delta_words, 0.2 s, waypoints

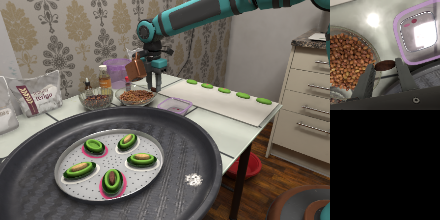R -50 347 865, 1 100 0, 76 0 -65, 37. Camera 449, -1 46 89, 100 2 0

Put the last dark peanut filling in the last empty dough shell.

R left 60 near 97 tipaway 0 close 3
